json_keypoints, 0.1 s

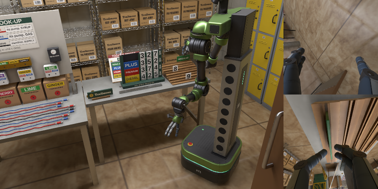R 557 -416 903, 20 39 -90, -83 55 5, 18, tips 0 -18 146, 12 17 147, -12 17 146. L 86 562 694, 1 59 -81, -2 -81 -59, 126, tips 0 75 145, 12 -74 147, -12 -74 147. Base. Camera -593 1667 1760, 56 -66 -49, -78 -62 -6
{"right": {"points": [533.0, -462.8, 1010.9, 573.0, -426.6, 902.1, 541.5, -405.8, 904.0], "thumb": [0.0, -17.7, 145.8], "index": [11.5, 17.4, 147.2], "middle": [-11.5, 16.8, 146.4]}, "left": {"points": [84.1, 490.9, 790.8, 84.7, 502.5, 650.8, 87.0, 620.6, 736.8], "thumb": [0.0, 75.2, 145.4], "index": [11.5, -74.1, 146.5], "middle": [-11.5, -74.1, 146.5]}, "base": [0.0, 0.0, 0.000]}

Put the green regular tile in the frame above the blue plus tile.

{"right": {"points": [533.2, -461.9, 1002.1, 573.1, -425.7, 893.3, 541.6, -405.0, 895.1], "thumb": [0.0, -17.8, 145.8], "index": [11.5, 17.5, 147.2], "middle": [-11.5, 17.2, 146.3]}, "left": {"points": [84.2, 491.0, 790.8, 84.7, 502.6, 650.8, 87.1, 620.7, 736.8]}}
